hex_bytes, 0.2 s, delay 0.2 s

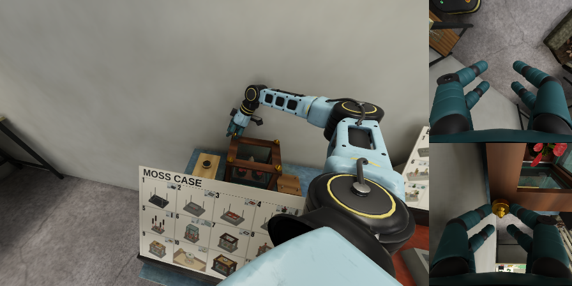R 84 489 571, -34 94 7, -18 1 -98, 22, tips 18 -19 132, 19 19 132, -19 18 131, -19 -18 131. L -551 401 -22, 0 100 0, -84 0 -55, 36, tips 19 26 131, 19 -26 131, -19 -26 131, -19 26 131. Base. Head -39 44. Camera 698, 0 70 72, 100 0 0

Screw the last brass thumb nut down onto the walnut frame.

80C7C97FB93B805B69F638068D879E8006B57588006E775E80091975E800800800800800800AE8800800800800800800800800800800800800800800800800800
